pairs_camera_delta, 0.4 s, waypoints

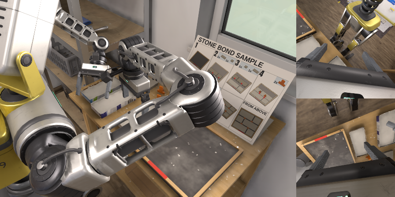R -45 17 775, 0 75 66, -57 -54 61, 110. L -224 -18 922, -13 98 -14, -98 -12 13, 110. Base. Camera 726, 0 -75 -66

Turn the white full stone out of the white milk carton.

R: position x=+0 y=+1 z=+0 | L: position x=+0 y=+0 z=+0 rotation rx=+0.1 ry=+0.1 rz=-0.2 | base forward=-1 left=+0 turn_left=-12.8
